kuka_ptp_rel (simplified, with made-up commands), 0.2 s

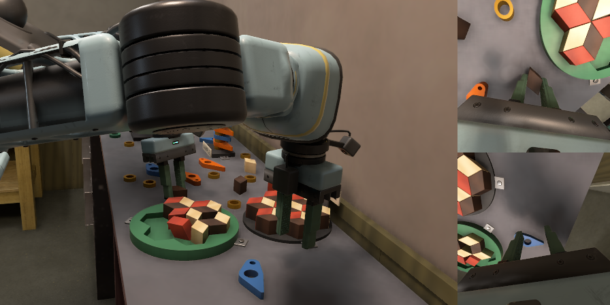R joints 143 42 -118 96 -75 77 26, 548 -253 81, 0 0 -100, 37 -93 0, 43. L joints 130 35 -107 123 83 -66 29, 427 89 23, 11 -18 -98, -87 -49 -1, 26. Torso joints 354. Base. Camera 245 -817 401, 30 91 -30, 95 -30 5

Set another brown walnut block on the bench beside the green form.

L: PTP_REL {A1 0.01, A2 0.02, A3 -0.01, A4 0.06, A5 -0.05, A6 0.00, A7 0.06}
L: GRIP(41.1)
